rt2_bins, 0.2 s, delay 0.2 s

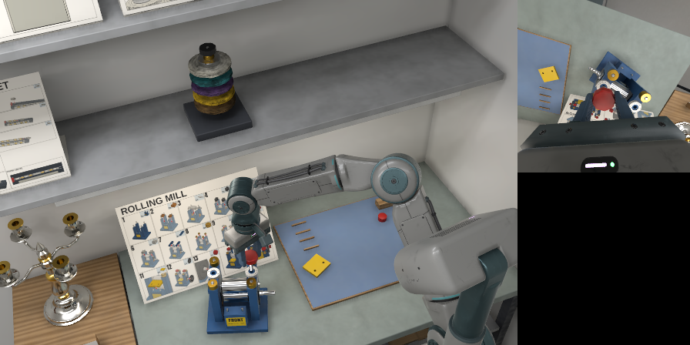R 492 333 235, 0 0 -100, -35 94 0, 38. Base. Camera -442 553 1417, 71 -20 -68, -33 -94 -6

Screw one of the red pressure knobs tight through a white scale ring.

0 129 128 125 128 128 128 189 128 128 128
